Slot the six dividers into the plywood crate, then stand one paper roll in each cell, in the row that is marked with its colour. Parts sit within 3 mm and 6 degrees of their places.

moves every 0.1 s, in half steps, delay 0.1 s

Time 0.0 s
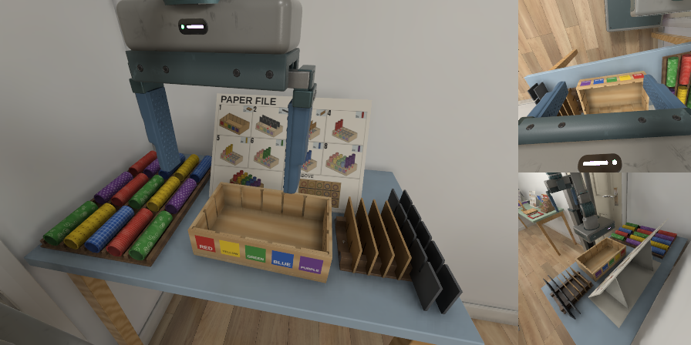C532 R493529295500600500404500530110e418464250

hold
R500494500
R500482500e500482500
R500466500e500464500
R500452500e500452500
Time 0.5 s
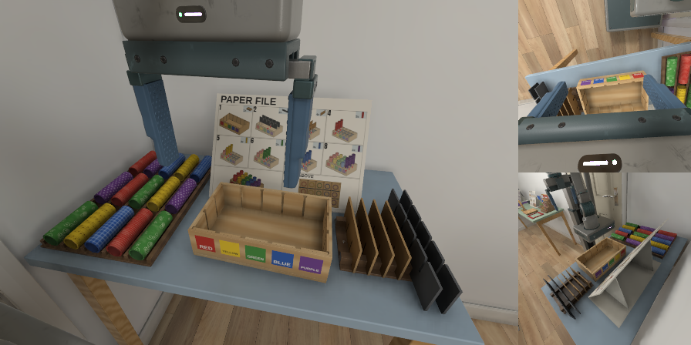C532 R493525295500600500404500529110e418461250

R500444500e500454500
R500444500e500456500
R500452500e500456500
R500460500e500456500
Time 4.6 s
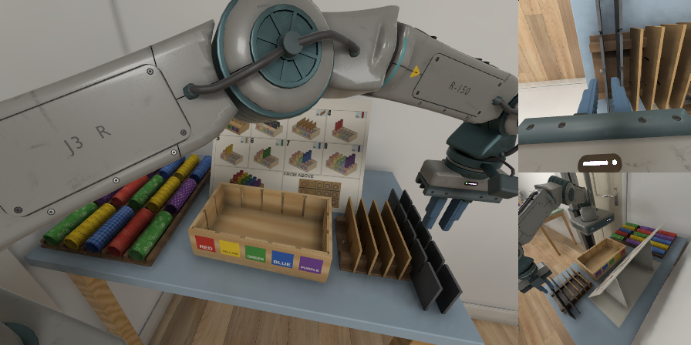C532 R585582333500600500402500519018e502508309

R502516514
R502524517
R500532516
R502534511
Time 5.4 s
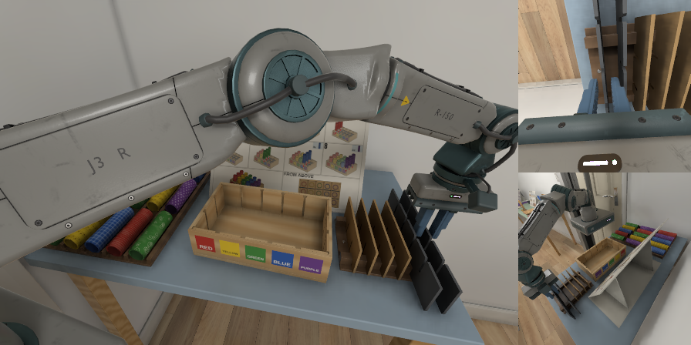C532 R585592336500600500402500518018e504515310

R500506500
hold
hold
hold
R500500500500498500482
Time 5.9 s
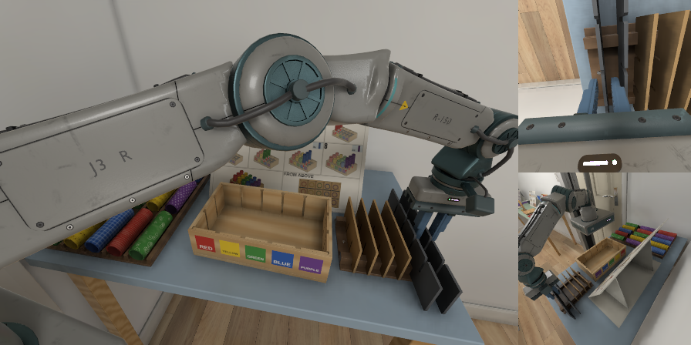C532 R585593336500600500402500518018e504516310

hold
hold
hold
R500498500
R500488500
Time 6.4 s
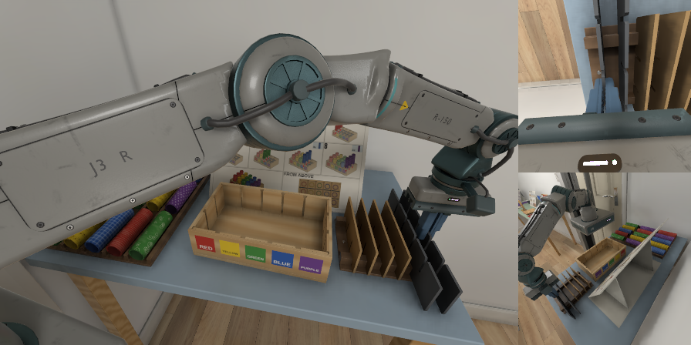C532 R586593336500600500402500518003e504516310

R500472500
R498446501
R494422502
R478398505
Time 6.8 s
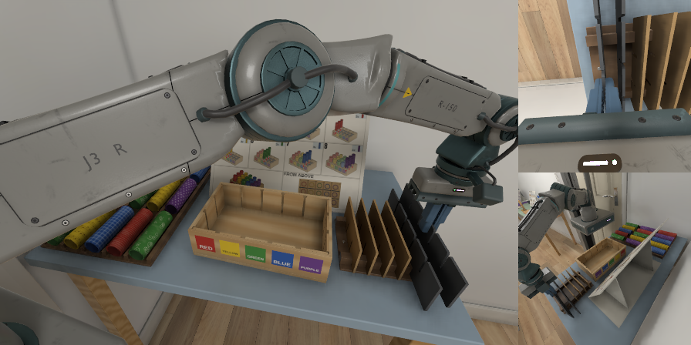C532 R585581337500600500402500518003e503511309

R457388508
R426398516e427386523
R405418521500496500500
R392448524500474500500
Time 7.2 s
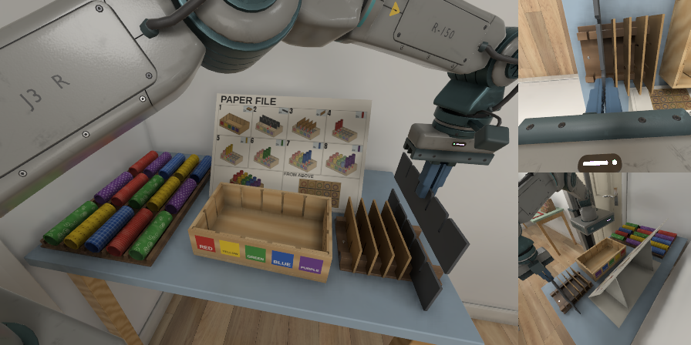C532 R572564339500600500401500517003e490489313

R390470523498448501500
R396488520498430501500
R403496522498424501500
R405502521500424500500
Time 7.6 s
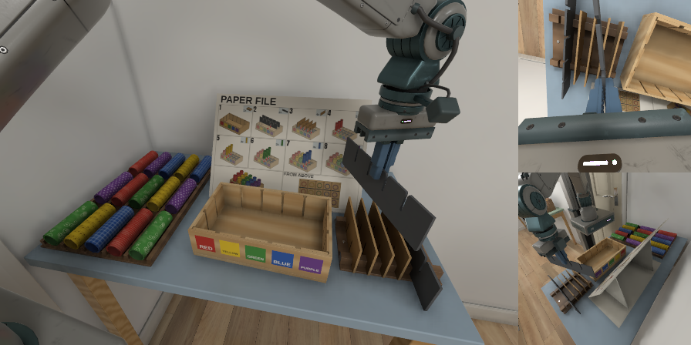C532 R551560344500600500403500474003e475473312

R405506521500424500500
R405508521500424500500
R405510521500422500500
R406510520500422500500e456466485
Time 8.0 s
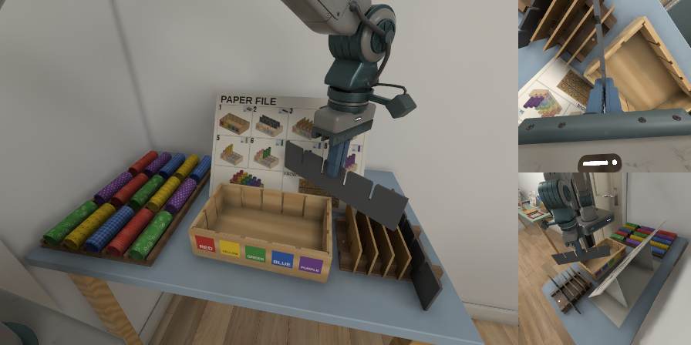C532 R532562348500600500431500428003e465463308

R406510520500424500500
R400516522500434500500
R402526521500446500500
R421534515498468501500
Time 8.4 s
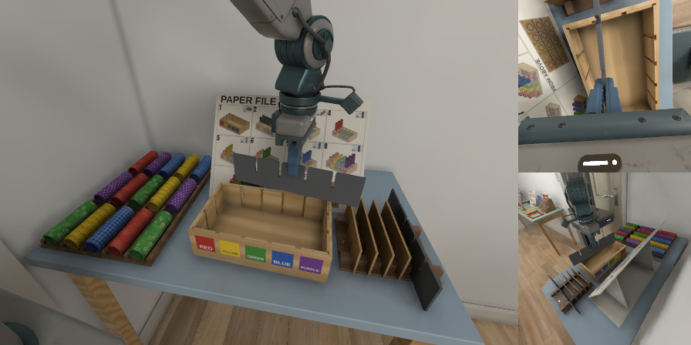C532 R513566353501600500471500404003e457458306

R448536510
R475530505500498500500
R491520502
R497510500
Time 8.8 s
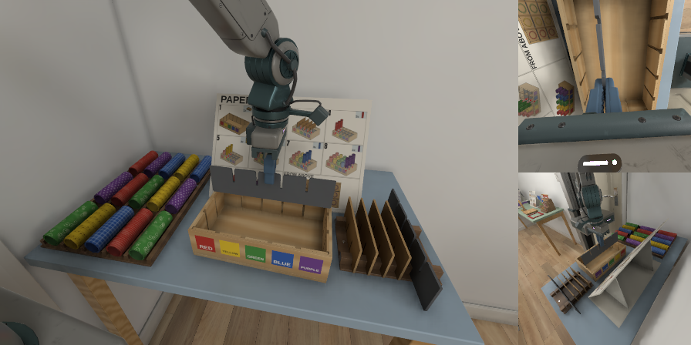C532 R506572354501600500477500403003e456458307

hold
hold
hold
R501504502
R500510503
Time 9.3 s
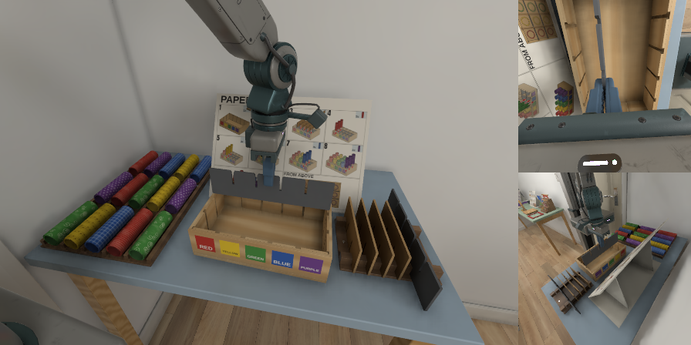C532 R506573354500600500477500403003e456458308

R500516503
R498520501
R500522500
R500524500
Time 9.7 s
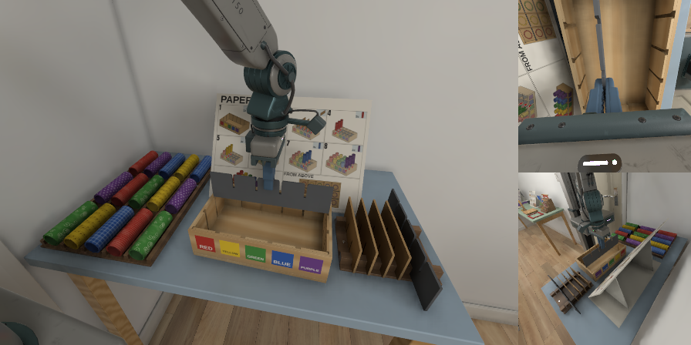C532 R506576355500600500477500403003e457460309

R500528500
R500536500
R500544500
R500548500
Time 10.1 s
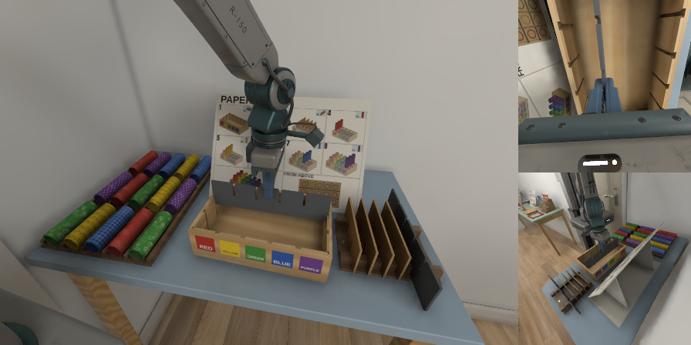C532 R506585355500600500477500403003e460463312

R500544500
R500538500
R500528500
R500518500
